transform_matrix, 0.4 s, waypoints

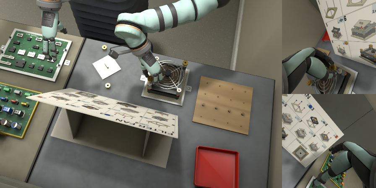R 462 15 245, 0 0 -100, 100 0 0, 81, tips 13 -10 103, 18 89 104, 3 90 105. L 443 301 125, 1 -1 -100, -43 -90 0, 14, tips 12 -25 104, 20 -53 105, 5 -52 105. Base. Camera 843 374 933, -38 -10 -92, -25 97 0
right matrix: 0.002 1.000 -0.001 0.462 1.000 -0.002 -0.001 0.015 -0.001 -0.001 -1.000 0.245; gripper: 0.081; thumb: 0.013 -0.010 0.103; index: 0.018 0.089 0.104; middle: 0.003 0.090 0.105
left matrix: 0.901 -0.434 0.005 0.443 -0.434 -0.901 -0.006 0.301 0.008 0.003 -1.000 0.125; gripper: 0.014; thumb: 0.012 -0.025 0.104; index: 0.020 -0.053 0.105; middle: 0.005 -0.052 0.105
base: 0.000 0.000 0.000

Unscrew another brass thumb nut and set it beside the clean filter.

right matrix: 0.002 1.000 -0.002 0.462 1.000 -0.002 0.000 0.015 0.000 -0.002 -1.000 0.244
left matrix: 0.854 -0.521 0.003 0.424 -0.521 -0.854 -0.008 0.280 0.007 0.005 -1.000 0.126; gripper: 0.000; thumb: 0.013 -0.029 0.103; index: 0.020 -0.051 0.105; middle: 0.005 -0.050 0.105
